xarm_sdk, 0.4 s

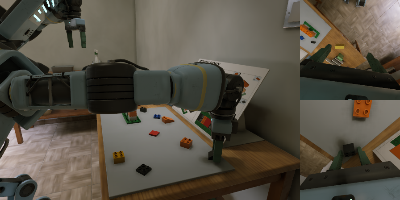R 471 -695 26, -1 0 -100, 92 40 0, 45. L 478 52 334, 0 0 -100, 0 100 0, 110. Base. Camera -32 -850 347, 73 61 -30, 64 -77 0
right.set_servo_cartesian([470.8, -694.8, 25.9, -179.8, -0.3, 113.3])
right.set_gripper_position(344)
left.set_servo_cartesian([477.7, 51.8, 334.3, -180.0, 0.0, -180.0])
left.set_gripper_position(850)
base.move(0.0, 0.0, 0.0)

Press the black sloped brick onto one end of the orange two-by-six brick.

right.set_servo_cartesian([470.5, -695.2, 25.6, -179.8, -0.3, 113.3])
right.set_gripper_position(151)
